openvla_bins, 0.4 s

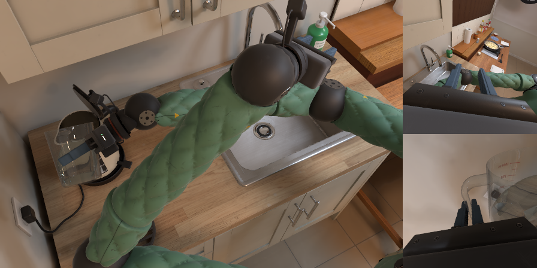R -311 59 810, -84 54 -9, -17 -10 98, 9. L 215 -159 648, 61 -36 70, 75 54 -38, 40. Camera 1930, -1 -57 -82

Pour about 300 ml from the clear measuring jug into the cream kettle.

126 119 126 110 133 126 0 128 128 128 128 128 128 92
